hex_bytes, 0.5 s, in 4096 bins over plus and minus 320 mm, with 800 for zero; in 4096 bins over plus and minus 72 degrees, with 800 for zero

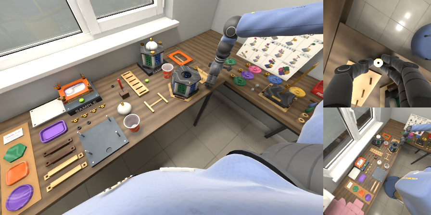R 338 628 636, 0 100 -1, -46 -1 -89, 18, tips 0 -20 177, 15 20 178, -15 20 178. Base. Camera 650, 0 83 56, 100 0 0

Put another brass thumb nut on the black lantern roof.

800800800800800800FFC8008247F18007DD7F68007E27F6800800800
